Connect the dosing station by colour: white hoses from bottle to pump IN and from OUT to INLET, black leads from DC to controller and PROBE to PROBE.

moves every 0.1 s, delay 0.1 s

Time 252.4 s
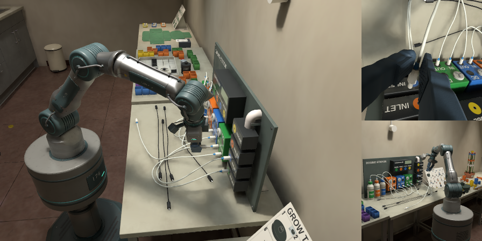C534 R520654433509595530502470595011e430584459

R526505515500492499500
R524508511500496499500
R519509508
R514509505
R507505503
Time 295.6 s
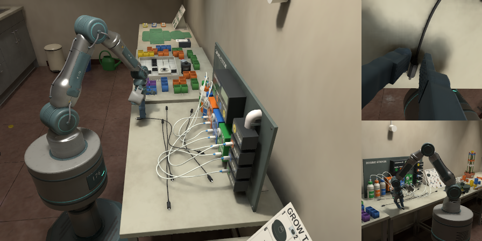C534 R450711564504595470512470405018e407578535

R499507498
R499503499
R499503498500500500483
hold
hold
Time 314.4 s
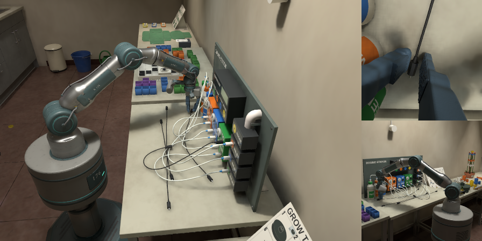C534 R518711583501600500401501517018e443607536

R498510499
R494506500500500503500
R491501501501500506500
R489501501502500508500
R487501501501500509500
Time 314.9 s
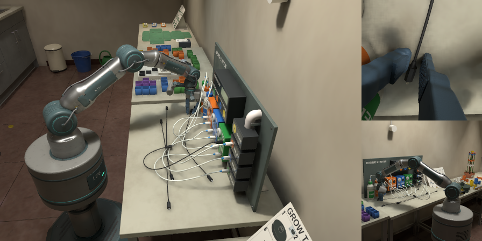C534 R516714583496600501402496517018e444610537

R486501501501500509500
R486501501502500509500
R486500501502500510500
R487500501501500509500
R492500501501500506500
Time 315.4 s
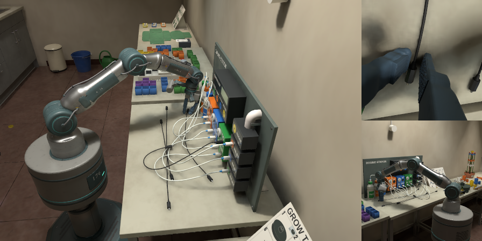C534 R510714584479598504404479516018e448614536

hold
hold
hold
hold
hold
R499501500500498500500
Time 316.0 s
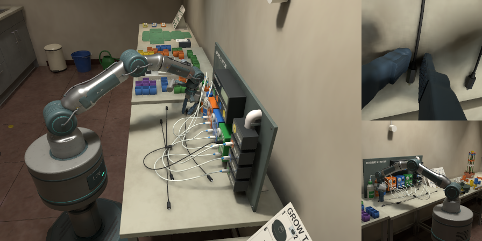C534 R510714584477597504404477516018e448615537

R501502499500496500482
hold
hold
hold
R500501499
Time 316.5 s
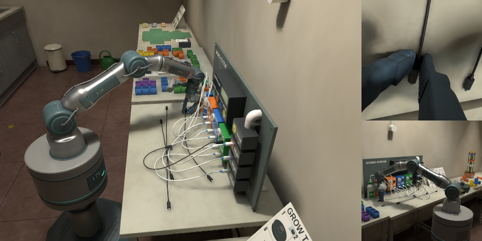C534 R510714584476597503404476513012e449617537

R499493499
R497484499
R494477498
R494478498
R496487499
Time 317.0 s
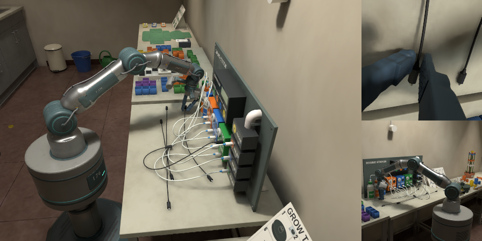C534 R509708583477597503404477513011e447613536

hold
hold
R499498499
hold
hold
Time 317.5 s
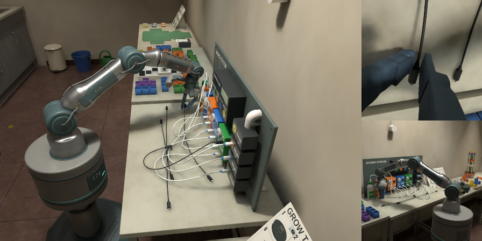C534 R508706584477597503404477513011e446611536

R491493504500502499500
R483486509500504498500
R475477514499505496500
R470471516499507496500
R467466517499508495500
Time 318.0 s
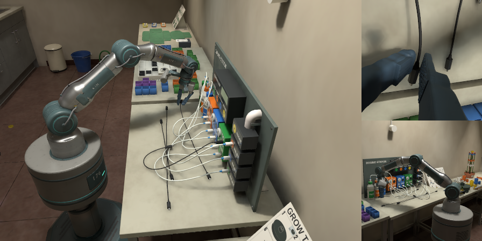C534 R501700589481598503404481519011e440604536

R467463516500508495500
R468459514500509496500
R470457511500509496500
R473455509501509496500
R474454507501509496500
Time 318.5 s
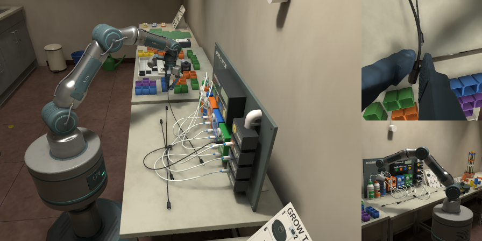C534 R484679597491599505407490535011e423587535

R476452504501509497500
R478451503502509497500
R480450502502509496500
R480450501502510496500
R480450500503510497500
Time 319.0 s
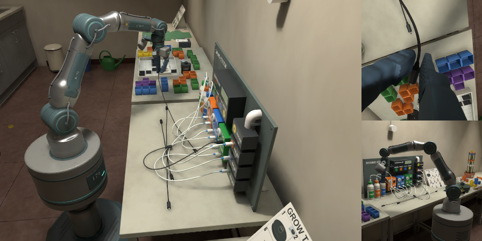C534 R473653600500600509414496551011e408574528

R481450500503510497500
R481450500503510497500
R480450501504509497500
R480449501505509498500
R480449500505510498500
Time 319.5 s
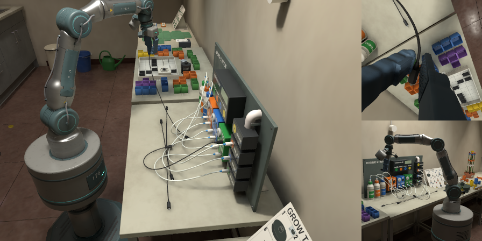C534 R463626601508599515425497567011e396567520

R482450499505510498500
R483451496505510498500
R489455486504510499500
R497463475503509499500
R510484465501508499500
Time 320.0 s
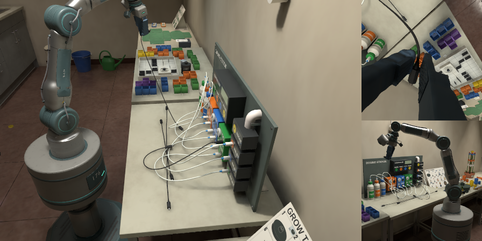C534 R455600598515597521439493579011e389564514

R520507460498508499500
R526522461496508499500
R527527463496507499500
R526529465496507499500
R525529465496507499500
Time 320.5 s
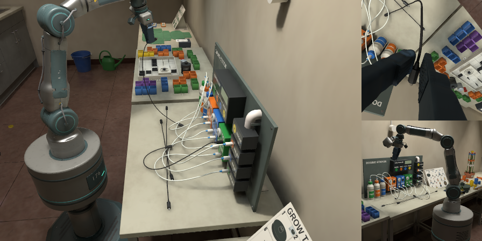C534 R467607577519597515451496587011e386561505

R526530465496507499500
R526530465496506499500
R526529465496506499500
R525528465495506499500
R525529466496506499500
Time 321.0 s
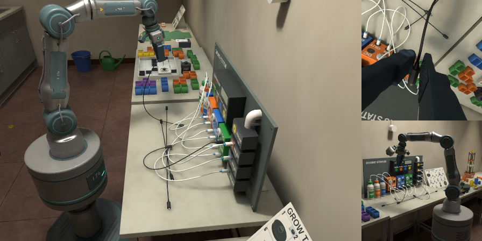C534 R483626556520598504463503593011e389562502

R526529466496506500500
R526529465496506500500
R526529466496506500500
R525528466496506500500
R525528466496505500500
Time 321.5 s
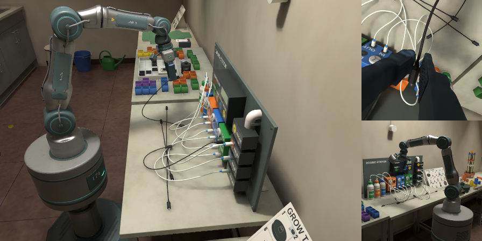C534 R496641538519598497473509596011e396563502

R525529466497505501500
R526529465497505501500
R526529465496505501500
R525528466496505501500
R525528466497505501500
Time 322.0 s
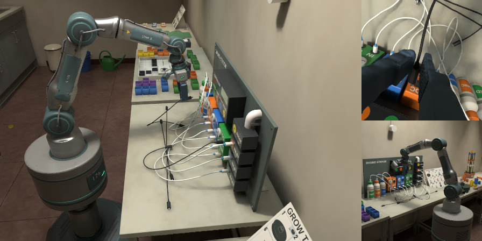C534 R510658519515598489482514597011e410568502

R526529466497505501500
R526529468498505501500
R525528473498504501500
R523525480498502500500
R521522487499501500500
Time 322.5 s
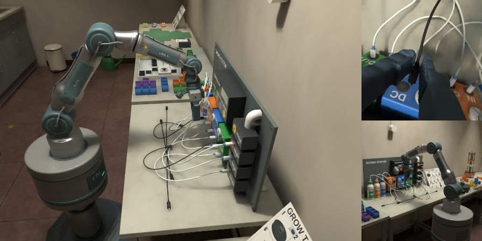C534 R525676501510598483490518598011e429579499

R517517493
R512513496
R506506499
hold
R499498500500500499500
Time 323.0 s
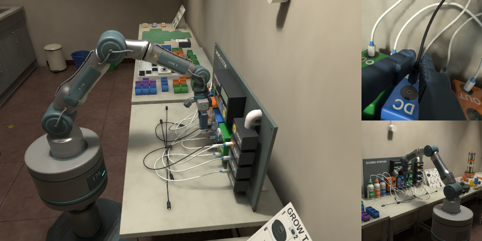C534 R531683499510598483490518598011e436584499

hold
hold
hold
hold
hold
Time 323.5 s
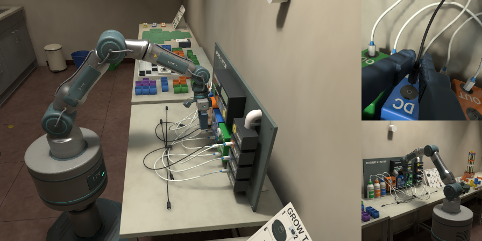C534 R531682499511598483490518598011e436584499

hold
R501498500
R504498501
R505498501
R504498501500501500500
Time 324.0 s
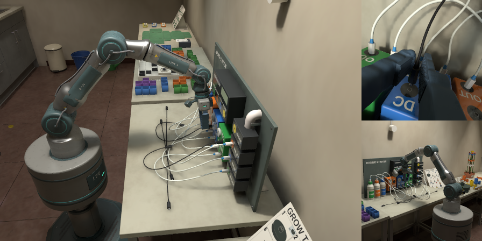C534 R532682500511598483490518598011e436584499

R504498500
R504498500
R504498500
R504498500
R504498500
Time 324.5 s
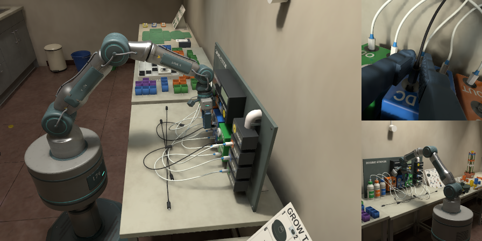C534 R535682500510598483491518598011e439586499

R504498500
hold
hold
R501498500
R499498500500499499510
R499498500500499499507
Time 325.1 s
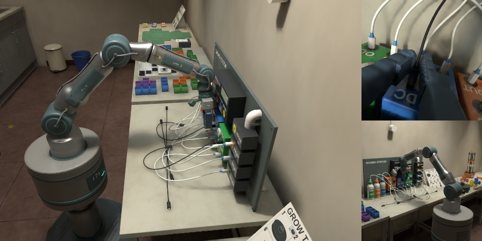C534 R536682500510598483491518598011e440587499

hold
hold
R498499499
R496501498500498498500
R493502497501496497500
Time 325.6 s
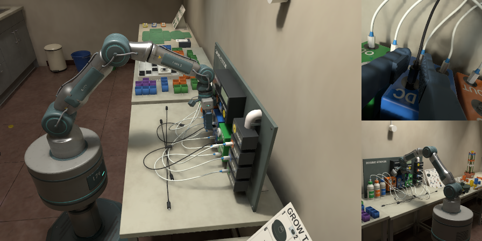C534 R536682500511598483490518598018e439587500

R492503497501495496500
R493503497501495496500
R496501497500497498500
R499499496
R500498497
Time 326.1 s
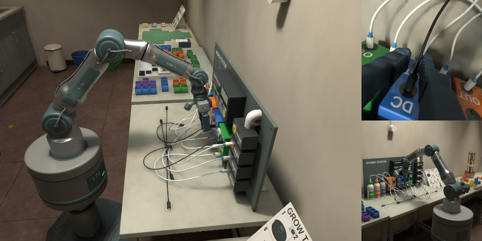C534 R533684499518597485484518597018e435583498

R499498498
hold
R499499499500500500482
hold
hold
hold
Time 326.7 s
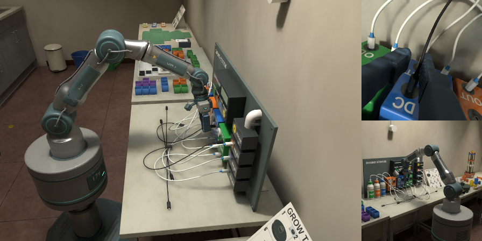C534 R534684498517597484484518597017e435583498

hold
hold
R500497499
R503496500
R506495500
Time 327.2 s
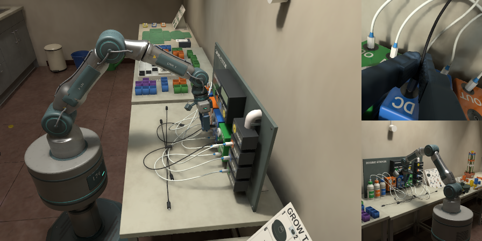C534 R534684499517597485484518597004e435583498

R510495501
R510496501
hold
R505497500
R501497499
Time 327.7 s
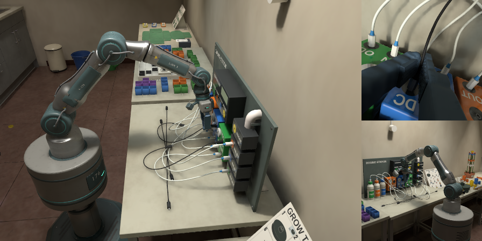C534 R535684499516598484484518597004e437585498

R499497499
hold
hold
R499497500500500499513
hold
hold
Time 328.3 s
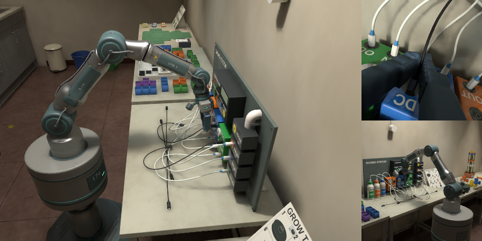C534 R535684499517597484484518597004e436584498

hold
hold
hold
R498497499
R495490500
R492483502501500500515
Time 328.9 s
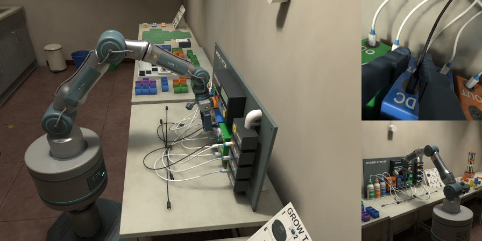C534 R535683499517597484484518597019e436584498

R488479506502500500500
R483482510503501500500
R475489518506502501500
R466497526510503502500
R461501530511505502500
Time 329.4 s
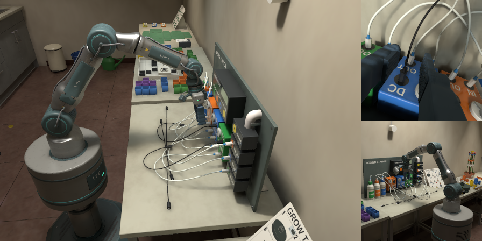C534 R526675506517598491486511598034e428578498

R459503531512506502500
R458506533512506503500
R459508532512507504500
R460511532511508504500
R460513532510509504500
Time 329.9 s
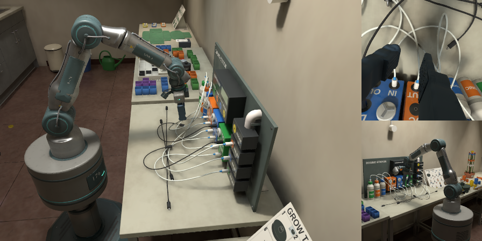C534 R504679524513599511498490599034e415570499

R461517532509510504500
R463520531508510504500
R466525530508510504500
R469527528507511504500
R474529525506511504500
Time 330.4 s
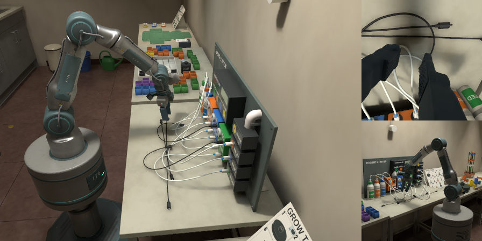C534 R484692544510596524520474594034e409568504

R482530522505510504500
R499528517503506502500
R517521512
R528508508
R531497505
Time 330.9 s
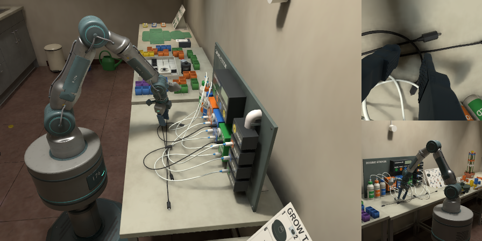C534 R485705552509596528530471591034e417573509

R526492504
R519493502
R510496501
hold
hold
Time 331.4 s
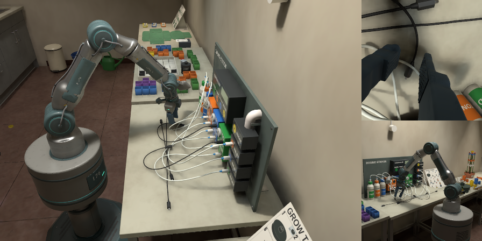C534 R496703554509596528530471591034e424577511

R499498499
R499499499500500500484
R499505500
R498512501
R497515502
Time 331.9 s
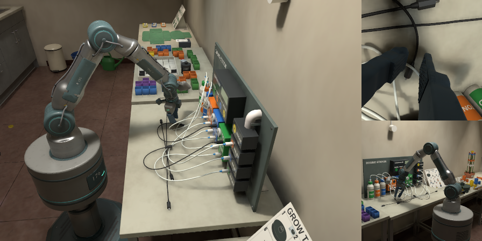C534 R496705554509596528530471591018e425578511

R498515502500499500500
R499512502
R499509502
R499507502
R499507502
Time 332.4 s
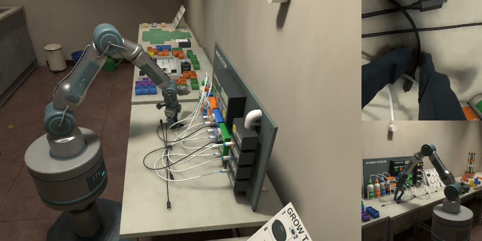C534 R496713555509596528529471591018e429581513

R500504501
hold
R499500500500500500482
hold
hold
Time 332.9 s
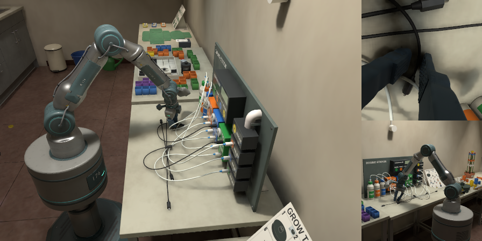C534 R496714556509596527530471591017e430582514

R499500500
hold
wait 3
R501499504
R504498510
R504497515
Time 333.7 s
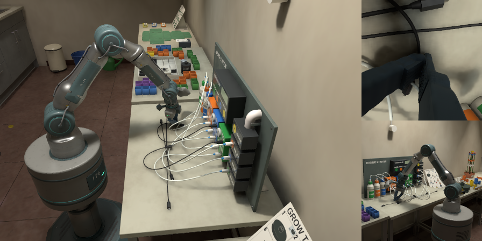C534 R496714556509596528530471591000e430582514

R502496517
R498496517501496499500
R492497517501491499500
R488498516500489500500
R486498516500488500500
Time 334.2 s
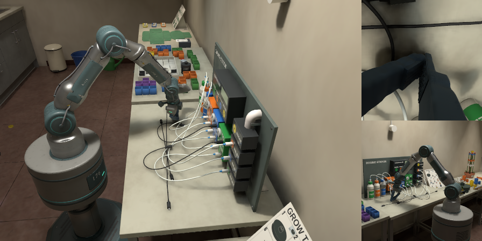C534 R497713566508596528523471593000e430584518

R486499514500489500500
R488499510500491500500
R492500507501494500500
hold
hold
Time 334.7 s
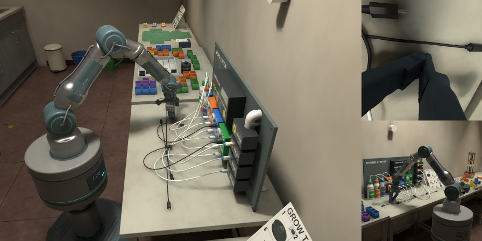C534 R491714573502596529506471595000e429585522

hold
R499489498498502500500
R499481495496505501500
R500482485495506501500
R502490473495507501500
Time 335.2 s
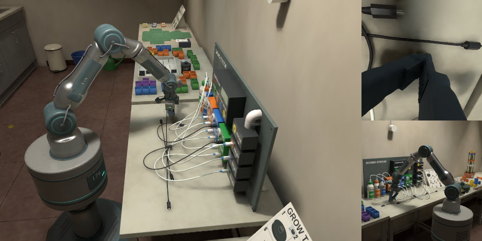C534 R491709571503597526511474596000e427582520

R503496466495508501500
R502500465494508501500
R502502467494507500500
R502503472495506500500
R501506482
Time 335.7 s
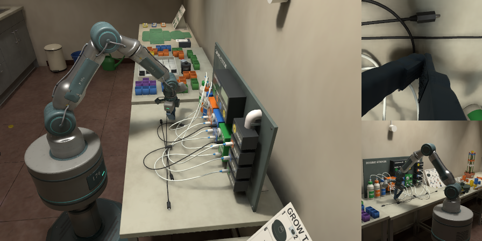C534 R492708555504599517524483596000e426580516

R500509491498501500500
R499511497
R499510500
R498506506
R497501511
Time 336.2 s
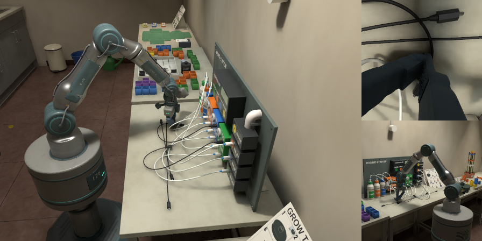C534 R493714550504599513527486595000e429582515

R497500515
R497500515
R497500515
R497499515
R498499515
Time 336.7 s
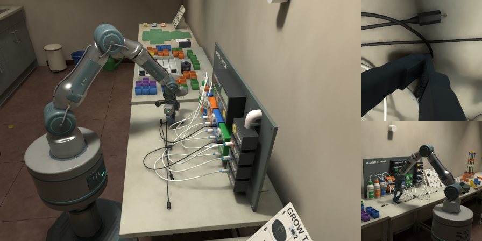C534 R492714557504599513527487595000e429583519

R498499514
R497500514
R497500514
R497499514
R497499515
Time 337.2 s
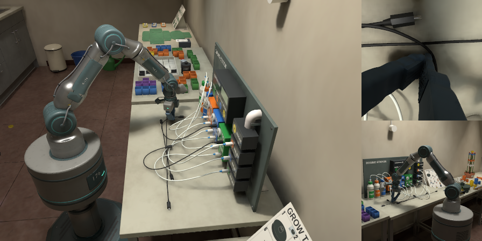C534 R492714566504599513526487596000e428585524

R497499515
R498498513
R499491507
R500484499501500500534
R502482496502503499500
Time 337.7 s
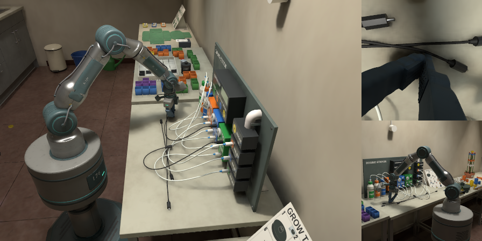C534 R491713572504599513527487595000e428585526

R505484497503506499500
R508488498505510498500
R510490498506513498500
R511490497506514497500
R512491497506514497500
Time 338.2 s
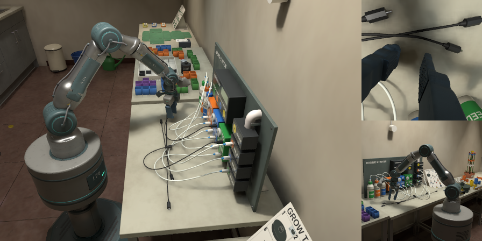C534 R495706571509598519539479590034e425582522

R510493498506513497500
R507494499504510498500
R504495499502505499500
R501497499501502499500
hold
